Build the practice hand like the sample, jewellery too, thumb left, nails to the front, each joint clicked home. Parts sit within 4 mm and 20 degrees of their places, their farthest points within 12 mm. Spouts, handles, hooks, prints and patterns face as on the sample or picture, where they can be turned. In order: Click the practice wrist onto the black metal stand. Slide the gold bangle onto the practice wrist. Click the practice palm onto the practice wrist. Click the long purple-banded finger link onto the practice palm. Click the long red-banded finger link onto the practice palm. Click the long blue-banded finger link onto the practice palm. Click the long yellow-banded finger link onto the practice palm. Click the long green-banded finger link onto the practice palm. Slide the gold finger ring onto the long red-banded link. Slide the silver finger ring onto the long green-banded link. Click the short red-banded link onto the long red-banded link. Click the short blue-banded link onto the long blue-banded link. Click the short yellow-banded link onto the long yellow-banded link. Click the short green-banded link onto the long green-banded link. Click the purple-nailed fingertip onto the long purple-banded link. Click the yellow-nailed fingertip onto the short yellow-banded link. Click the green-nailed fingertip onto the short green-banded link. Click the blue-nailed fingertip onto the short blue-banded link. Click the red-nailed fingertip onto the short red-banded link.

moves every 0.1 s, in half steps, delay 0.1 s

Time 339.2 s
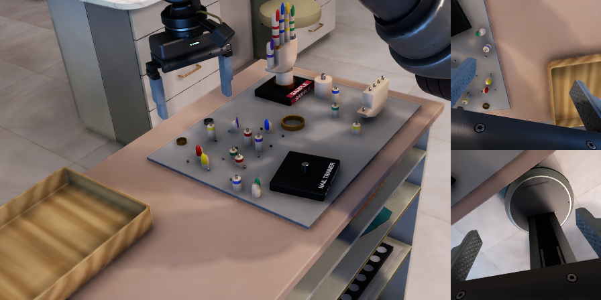C533 R591617496500600500586500551110e631529540 L478606445500600500414500449110e508516392

hold
R507500508500504500500
R518498519500508500500
R536496542500516500500
R557494566500526500500
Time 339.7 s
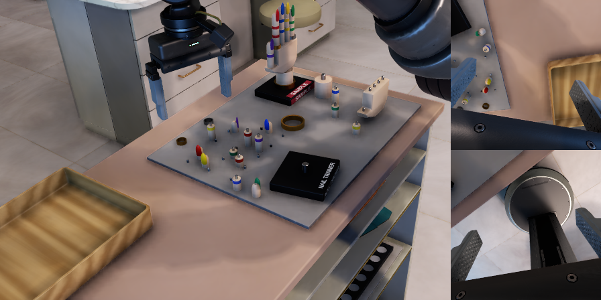C533 R593617498500600500588500548110e633529541 L478606445500600500414500449110e508516392

R573494585500536500500
R582494593500540500500e611488555
R583494595500540500500e620480543 L503498501
R582492593500540500500e623488539
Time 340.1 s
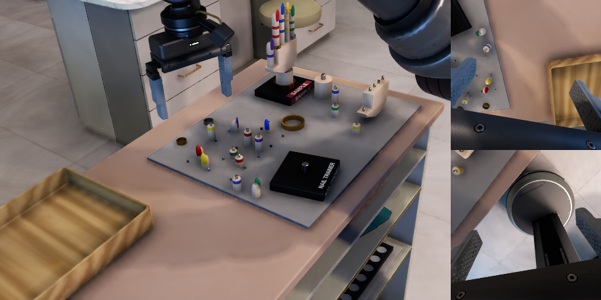C533 R607616515500600500597500526110e650529552 L478606446500600500414500449110e508516392

R581494591500540500500e620504539
R583494595502540499500e619508530
R581494594501538497500e618496512
R579494591499536498500e611498504
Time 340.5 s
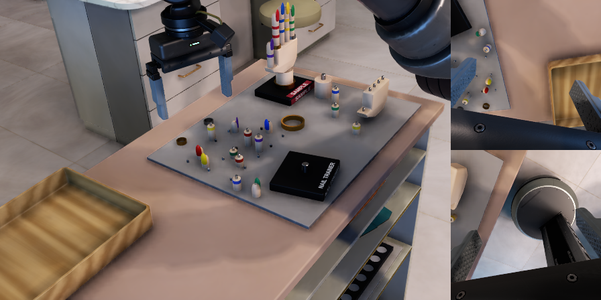C533 R623614533499600500600501499110e674528560 L478606445500600500414500449110e508516392

R564494574500532500500
R545496550502522499500e560502500
R523498528502512499500e529494494
R509498511
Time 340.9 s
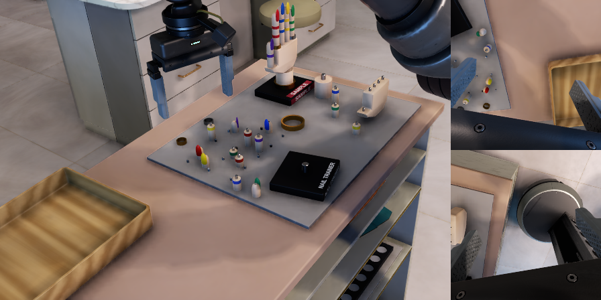C533 R634614547500600500598500480110e693529560 L478606446500600500414500449110e508516392

hold
hold
R500500500
hold
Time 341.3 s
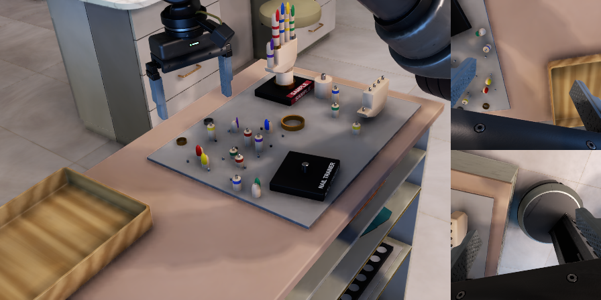C533 R635613547500600500598500479110e694528560 L478606445500600500414500449110e508516392

hold
L498500497502500499500
L496500493504502500500
L497498490506504499500
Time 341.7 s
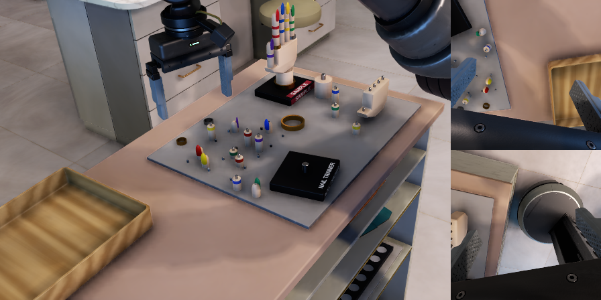C533 R635613547500600500598500479110e694528560 L478606445500600501414501449110e508516392

L496498489508506498500
L495500487510506497500
L496502486512508497500
L495504484514510496500
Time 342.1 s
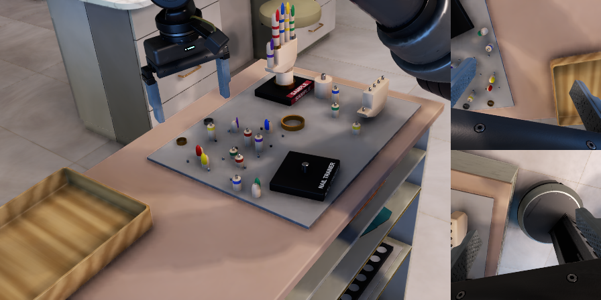C533 R635613547500600500598500479110e694528560 L477606443502600507412505453110e508519387

L495504484517510497500
L495506484519512496500
L497510488521516497500
L499514491523518496500
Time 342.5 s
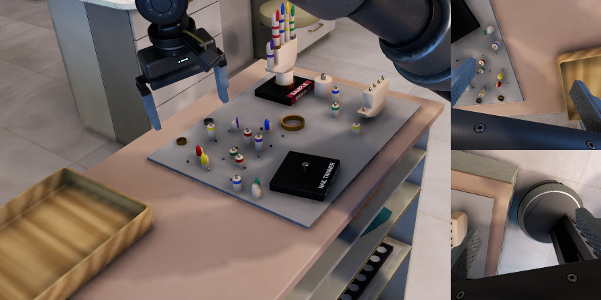C533 R635613547500600500598500479110e694528560 L476607440505598518409512461110e508525376

L501516497526520496500e494558443
L502518503527522498500e490566448
L503520510528526500500e488572452
L508522518531530501500e486576460
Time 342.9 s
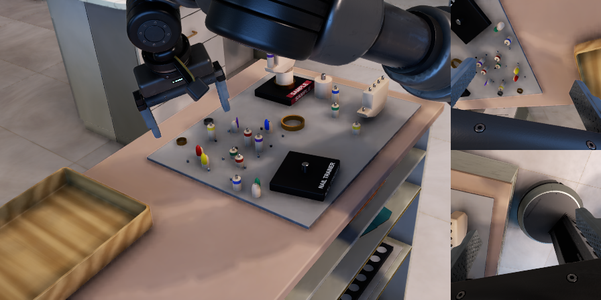C533 R635613547500600500598500479110e694528560 L476610440511593534405520477110e507536365

L512522528532532500500e484578468
L515520538533534501500e480582477
L517518548535536505500e476586486
L520514558537540508500e473586497
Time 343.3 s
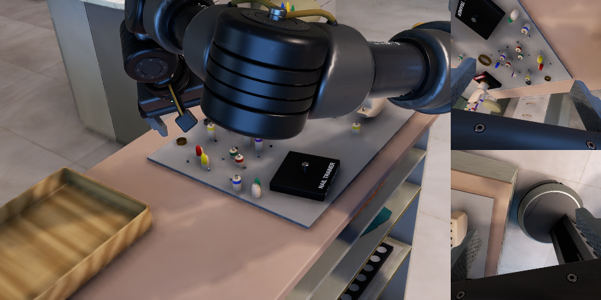C533 R635613547500600500598500479110e694528560 L478614445520584551402521504110e504551359

L523512567538544510500e468586509
L528506576538546513500e465580523
L534500582538546513500e464572537
L538492589540548516500e463564547
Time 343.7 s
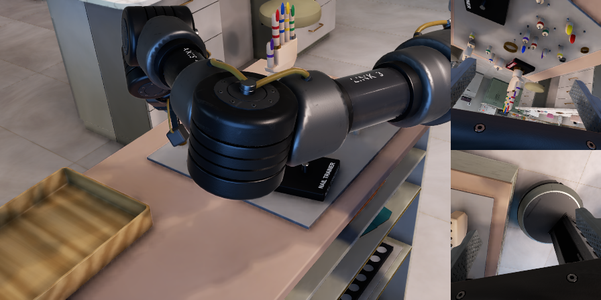C533 R635613547500600500598500479110e694528560 L483616459532571563407509537110e498568360

L542484591539550519500e462552557
L545476592539552523500
L551474591536552525500e462530573
Re501498502 L556478583531550526500e465516579
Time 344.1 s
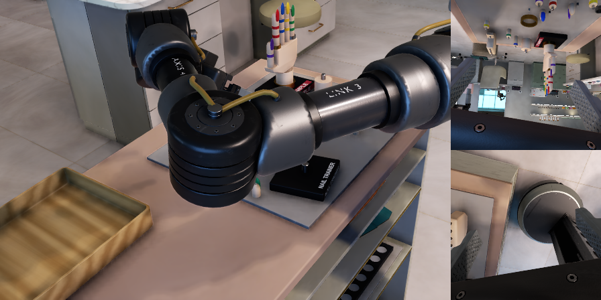C533 R635613547500600500598500479110e694528560 L492613477546559567426483566110e490579371

L563488572520548526500e467500582
L565504555509546527500e472488583
L565514540501544530500e476476581
L560518527497544530500e482462580
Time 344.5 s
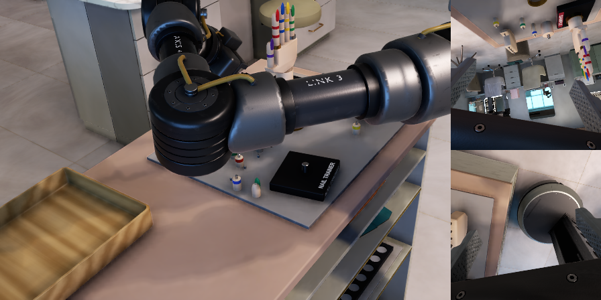C533 R635613547500600500598500479110e694528560 L504612490556561557456464582110e483580387

L551516519493542532500e485454578
L540514509492540535500e494442573
L526512501491536536500e500436563
L515506494490534538500e506430557
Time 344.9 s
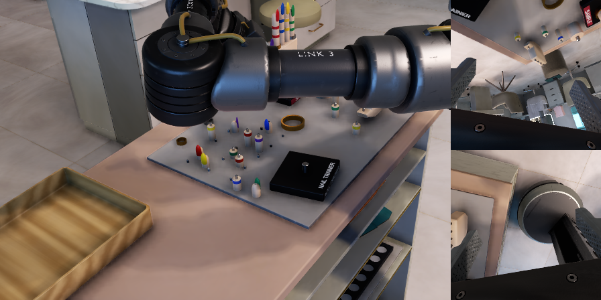C533 R635613547500600500598500479110e694528560 L513615494554575538489461592110e480571402

L505502488489532537500e510430552
L495498484489530537500e516426546
L486494480489526537500e520424537
L480488477488522535500e523428531
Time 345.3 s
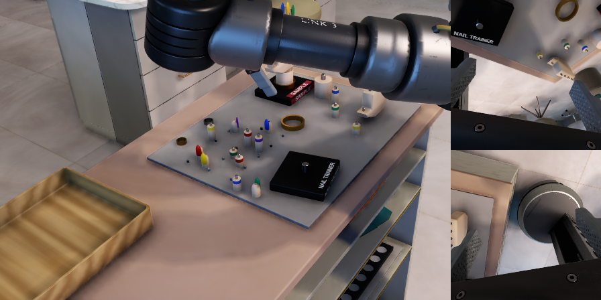C533 R635613547500600500598500479110e694528560 L514615491540589522518469593110e482557412

L476484475487520533500e526428524
L473482474488518530500e527434519
R500498500 L470480473488514528500e529438513
L469480474490512527500e526446508
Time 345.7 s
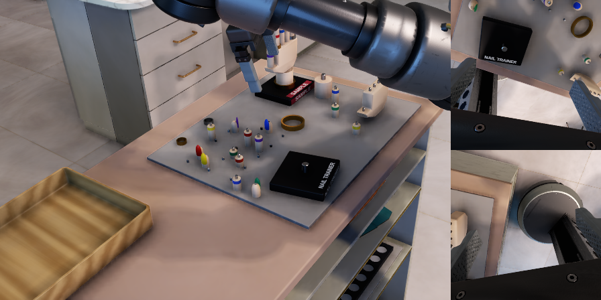C533 R635613547500600500598500479110e694528560 L509612486521597510536482592110e487544417

L471480475491510524500e525450506
L475480477491508519500e524456505
L479480480491506517500e523462503
L481482483494504513500e517472502
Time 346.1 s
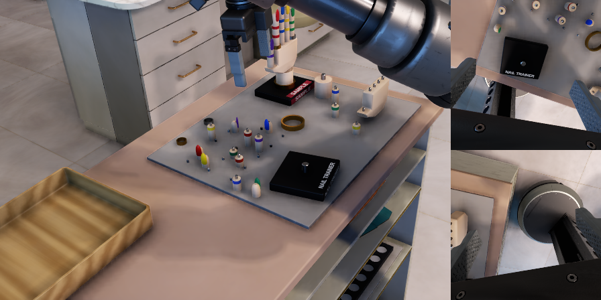C533 R635613547500600500598500479110e694528560 L503608482507600503544494590110e491534418

L486486488496502509500e513480499
L489492490497502506500
hold
hold
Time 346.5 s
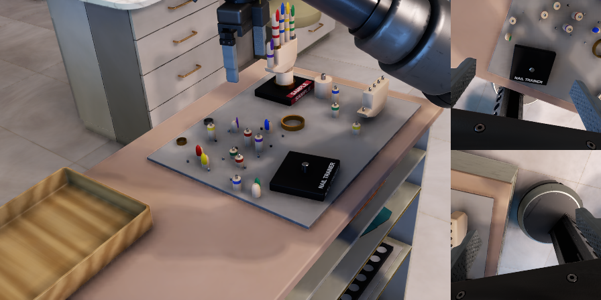C533 R635613547500600500598500479110e694528560 L500606479501600500546500589110e494529418

hold
B498500500
B493500500
B488500500
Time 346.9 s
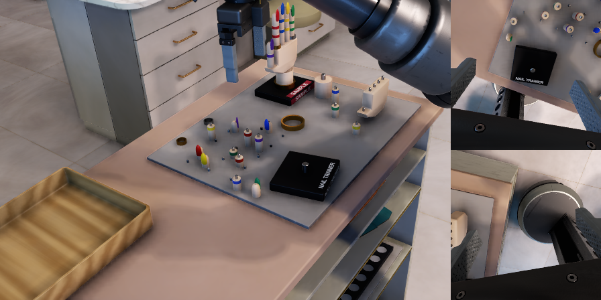C533 R635613547500600500598500479110e694528559 L501606479501600500546500589110e495529418

B490500500
hold
hold
L495504507
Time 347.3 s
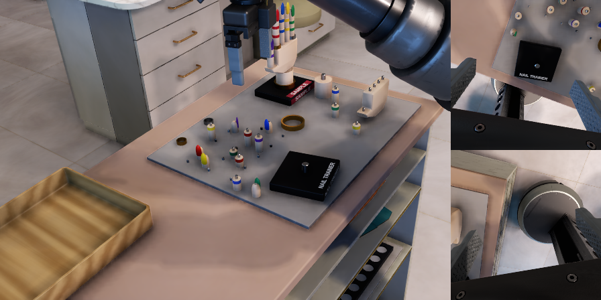C533 R637613543500600500598500479110e696528556 L503605475500600501546499589110e496529415

hold
hold
hold
L511500507500498500460
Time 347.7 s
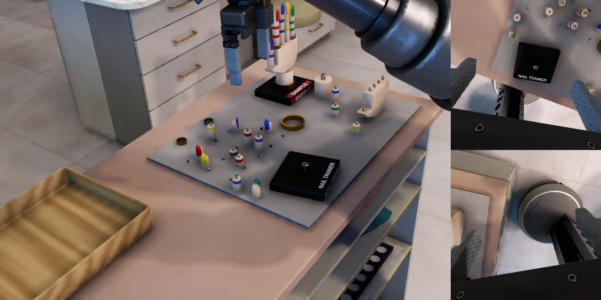C533 R637613544500600500598500479110e696528556 L502606476501600500546500589110e496529415

L520506526501498502460
L536516549499494503460
L552526565500492504464
L563534576502490503500
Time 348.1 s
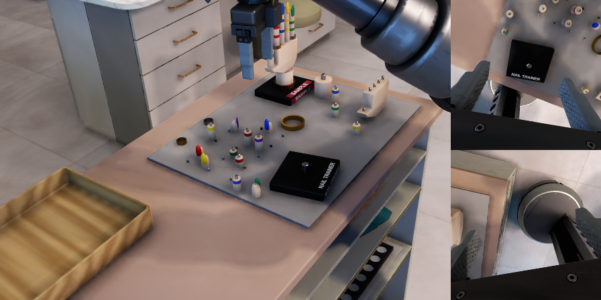C533 R636613544500600500598500479110e696528556 L507608482499600500543500590074e497528420

L566538582503490505500e523500595
L565542587503490505500e530502603
L564542590503490505500e537506606
L563542591502488503500e539514607
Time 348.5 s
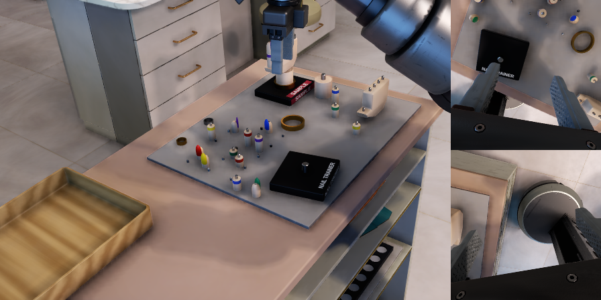C533 R637613544500600500598500479110e696528556 L520616498496600501537501593059e502528439

L558540591502488503500e545518604
L556542595504490502500e551522602
L553542594503490505500e556528599
L548542594503490505500e560532595
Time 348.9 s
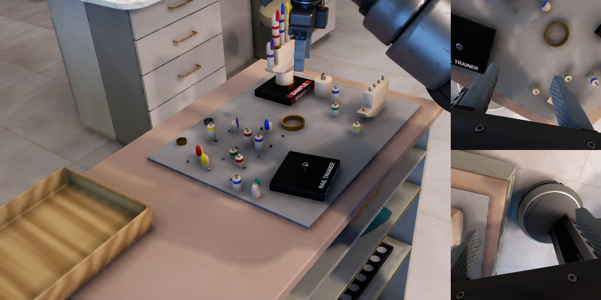C533 R637613544500600500598500479110e696528556 L531624517493600502530500595059e511532460

L546540598503488505500
L541540601503490505500
L538540601503490505500
L535542603503490505500
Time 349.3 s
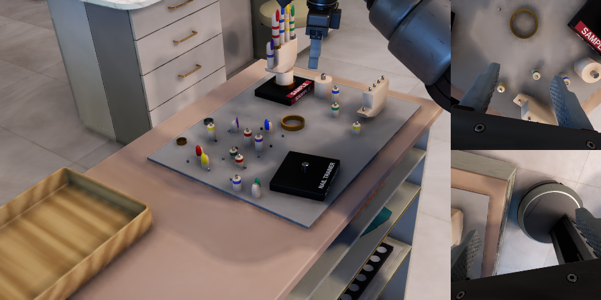C533 R637613544500600500598500479110e696528556 L540632536490599502523500597059e524539479

L530542603503488505500
L528542604501488506500
L526544600501490506500
L522556589501490506500
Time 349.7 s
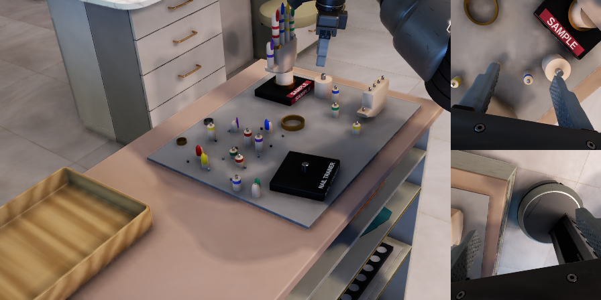C533 R637613544500600500598500479110e696528556 L547641556486599501515501599059e542550495

L516564572503490505500
L509558543
L500540521502496503500
L494522506
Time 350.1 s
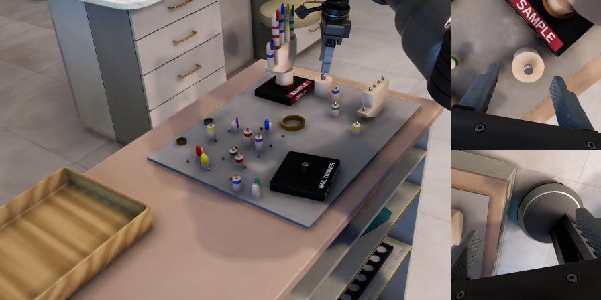C533 R637613544500600500598500479110e696528556 L551652568484599501509500600059e562568505

L498508501
hold
hold
hold
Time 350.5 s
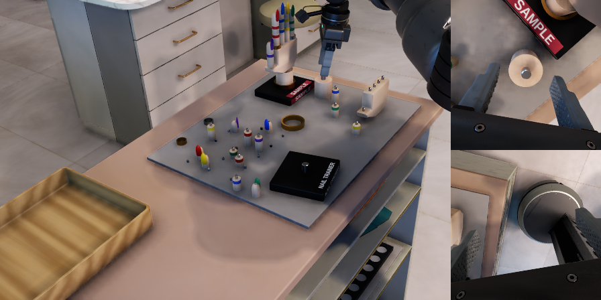C533 R637613544500600500598500479110e696528556 L550654569483599501509500600059e564572506

L497512502
L497528502
L499552503
L501564502
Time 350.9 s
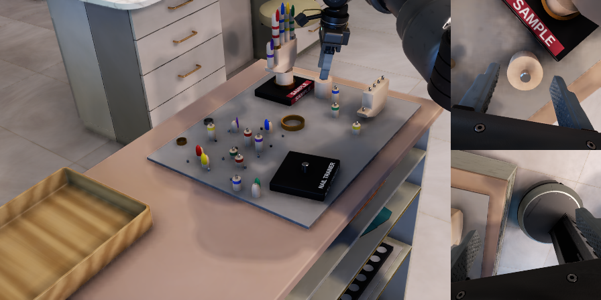C533 R637613544500600500598500479110e696528556 L550658569483599501509500600059e564574506

L503558501
L502540499
L500520500
hold
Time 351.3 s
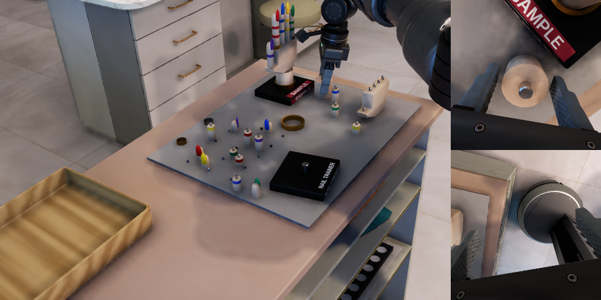C533 R637613544500600500598500479110e696528556 L550668569483599501509500600059e566582506

hold
L500500500500500500460
L500500500500500500460
L500500500500500500460
L500498500500500500460
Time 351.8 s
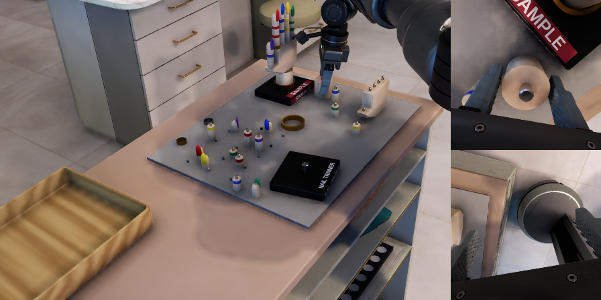C533 R637613544500600500598500479110e696528556 L550668569483599501509500600046e566583506

L500498500500500500490
L500498500500500500490
L500500500500500500490
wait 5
L499486498
L499468498
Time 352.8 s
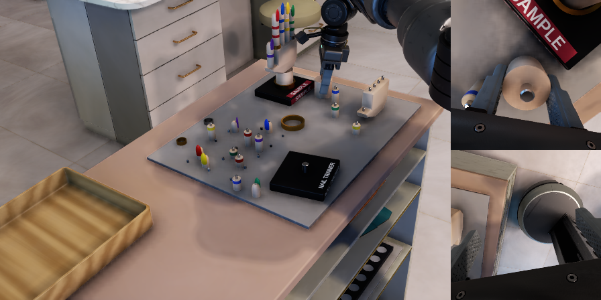C533 R637613544500600500598500479110e696528556 L550668569483599501509500600045e566584506

L500438500
L500420493500498500500
L492420467500496500500
L483438436500496500500
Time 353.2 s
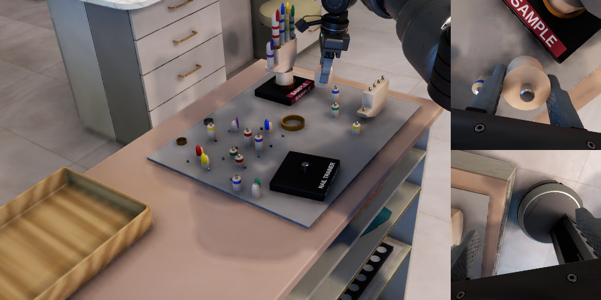C533 R637613544500600500598500479110e696528556 L550658569483598501508500600045e564575506

L477460409500496500500
L472476393499494498500
L473488386499494498500
L472490384499494498500
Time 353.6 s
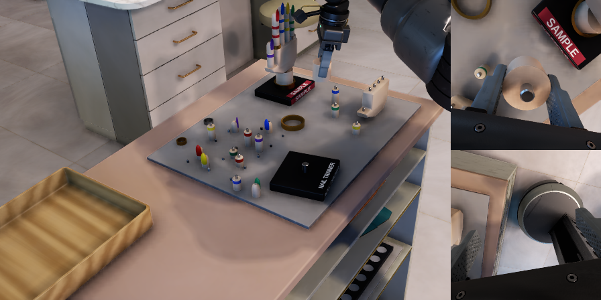C533 R636613544500600500598500479110e696528556 L546649554482598502505499600045e542559498

L473492386500494500500e413462438
L473492386497494499500e429456438
L472494382497494499500e432462435
L471494383497492499500e431476434
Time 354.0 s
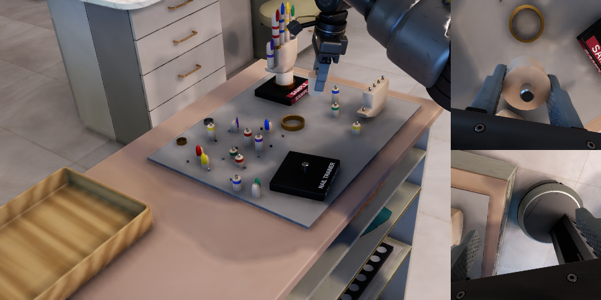C533 R637613544500600500598500479110e696528556 L541647532482598502502499600045e523551485

L470494385e434482432
L471494387497494499500
L473494386497494499500
L473492383497492499500
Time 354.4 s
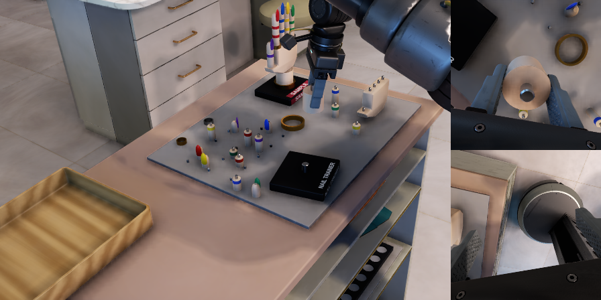C533 R637613544500600500598500479110e696528556 L535645510482598501498499600045e510547472

L473492391
L475494399497494499500
L479496417500494500500e470490441
L485496435
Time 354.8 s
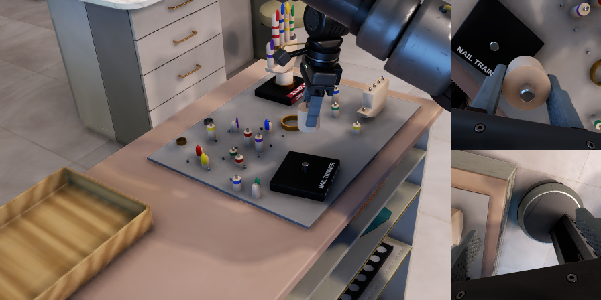C533 R637613544500600500598500479110e696528556 L530644489483598500494499600045e500546457

L490498455
L494498471497498499500
hold
hold
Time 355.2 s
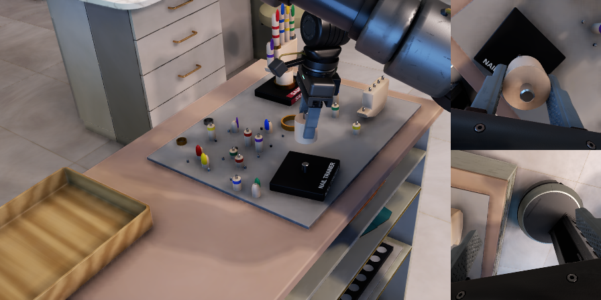C533 R637613544500600500598500479110e696528556 L528643479483598499492499600045e497544450

hold
L499526498
L499552498
L498562497
